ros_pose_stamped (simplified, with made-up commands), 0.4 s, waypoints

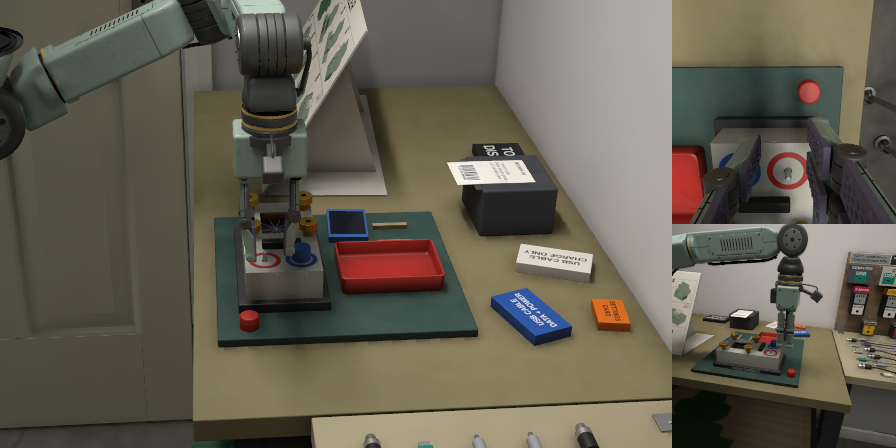R 450 -444 119, 0 0 -100, -91 41 0, 33. Camera -84 -1502 767, 45 76 -47, 87 -50 2
pose: {position: {x: 0.4497, y: -0.4443, z: 0.1187}, orientation: {x: 0.543, y: -0.839, z: 0.000, w: 0.001}}
gripper: {position: 0.0328}

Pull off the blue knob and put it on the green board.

pose: {position: {x: 0.5042, y: -0.4220, z: 0.1130}, orientation: {x: 0.547, y: -0.837, z: -0.001, w: 0.002}}
